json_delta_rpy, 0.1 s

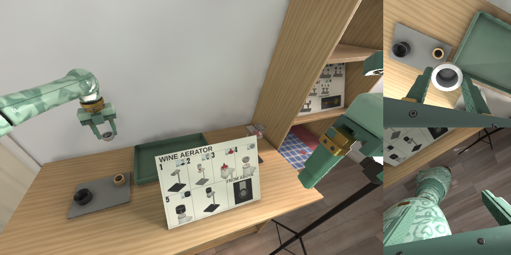R 234 -222 484, 1 -1 -100, 0 -100 1, 110. L 563 340 283, 0 1 -100, 45 -89 -1, 48. Base. Camera 120 5 666, 78 -1 -62, -1 -100 0

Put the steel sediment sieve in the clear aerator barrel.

{"left": {"grip": 0.38}, "base": {"forward": 6.3, "left": -14.2, "turn_left": -2.1}}
